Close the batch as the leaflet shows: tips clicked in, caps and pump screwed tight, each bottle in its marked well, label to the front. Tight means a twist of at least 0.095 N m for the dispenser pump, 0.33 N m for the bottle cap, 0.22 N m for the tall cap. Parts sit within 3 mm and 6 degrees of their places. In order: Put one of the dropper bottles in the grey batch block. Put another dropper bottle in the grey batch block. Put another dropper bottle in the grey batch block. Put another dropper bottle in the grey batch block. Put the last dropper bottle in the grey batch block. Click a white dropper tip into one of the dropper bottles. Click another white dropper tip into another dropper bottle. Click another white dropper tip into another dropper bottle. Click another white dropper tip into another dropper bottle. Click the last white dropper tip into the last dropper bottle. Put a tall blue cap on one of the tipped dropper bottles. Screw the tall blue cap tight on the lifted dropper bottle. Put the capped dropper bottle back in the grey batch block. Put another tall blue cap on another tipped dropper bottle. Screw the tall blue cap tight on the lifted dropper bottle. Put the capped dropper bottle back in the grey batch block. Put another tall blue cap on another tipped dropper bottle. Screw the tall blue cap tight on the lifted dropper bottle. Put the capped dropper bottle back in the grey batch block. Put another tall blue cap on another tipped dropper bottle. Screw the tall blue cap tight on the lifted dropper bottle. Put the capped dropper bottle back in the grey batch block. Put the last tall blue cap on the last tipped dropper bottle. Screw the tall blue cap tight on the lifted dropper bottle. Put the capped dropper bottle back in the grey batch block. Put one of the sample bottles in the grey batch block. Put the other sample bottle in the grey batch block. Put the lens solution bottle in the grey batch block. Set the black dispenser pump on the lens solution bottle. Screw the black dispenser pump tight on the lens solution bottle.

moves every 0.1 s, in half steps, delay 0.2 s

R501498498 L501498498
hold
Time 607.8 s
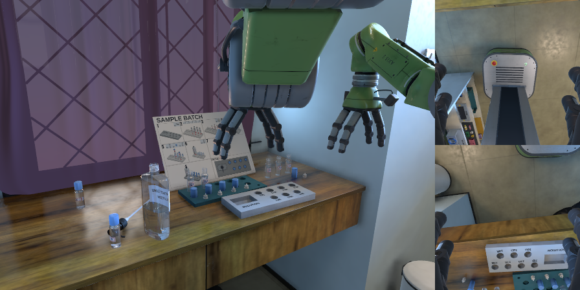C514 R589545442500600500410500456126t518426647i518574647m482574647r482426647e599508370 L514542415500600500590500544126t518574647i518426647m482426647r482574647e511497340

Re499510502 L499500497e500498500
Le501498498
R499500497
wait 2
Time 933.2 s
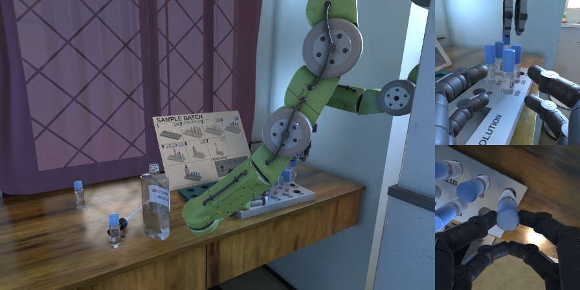C514 R572577514499600500556501583016t518485646i518517646m482505641r482496641e623516455 L527588468565500576576500435042t518529647i518471647m482471646r482528646e533529403

R500532500e500502500
R501530498e501510498
R501514498e501506498
Re501502498
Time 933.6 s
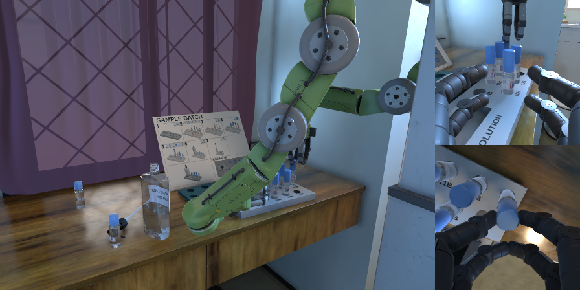C514 R572582514500600501557499582016t518485646i518517646m482505641r482496641e622515456 L527588468565500576576500435042t518529647i518471647m482471646r482528646e531527404

Ri499456470
Ri499456470
R501500498i499456470
Ri499456470
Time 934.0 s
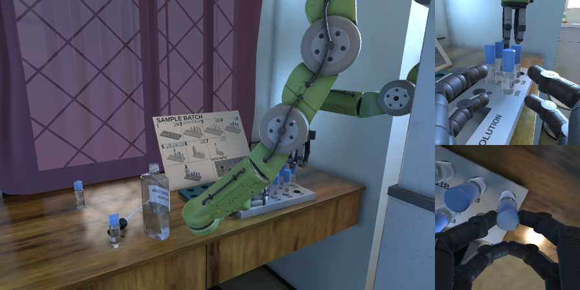C514 R572584514500600501557499582016t518485646i518517646m482505641r482496641e623516455 L527587468565500576576500435042t518529647i518471647m482471646r482528646e532527404

Ri499456470
Ri499456470
Ri499456470
Ri498456470
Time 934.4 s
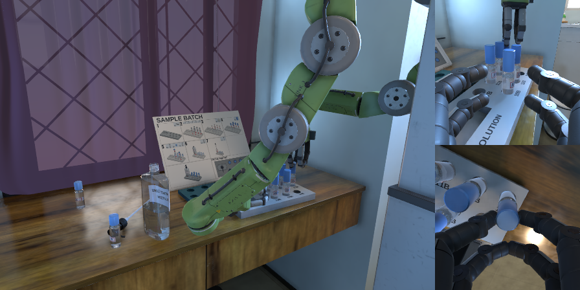C514 R572584514500600501557499582016t518485646i518517646m482505641r482496641e623516455 L527588468565500576576500435042t518529647i518471647m482471646r482528646e532527404

Rt500520491i499471485m500481489r500519489 L509496500499500506500t500499500i500501500m500501500
Rt500503499i500494499m500496499r500504499 L530488503496494520500t500494498i500509498m500508498r500493498
Rt500499500i500501500m500501500r500499500 L529476509492492541500t500499500i500501500m500501500r500500501
Rt500499500i500501500 L490462522484496564500t500493499i500509498m500508499r500492499
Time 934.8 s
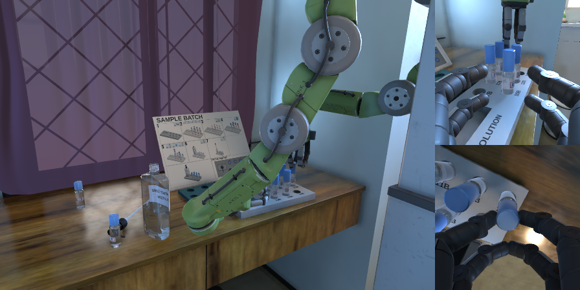C514 R572584514500600501557499582016t518484646i518517646m482505641r482496641e623516455 L528587468565501576576501435042t518529647i518471647m482471646r482528646e533527404

Rt500499499i500501499m500501499r500499499 L436454534479504577500t500502501i500497501m500498501r500502501
Rt500498500i500501500m500501500r500498500 L400456535480508575500
R497494501t500497500i500503500m500503500r500497500 L385458529480510567500
R497480501t500490500i500510500m500514503r500485503 L382456521482510559500
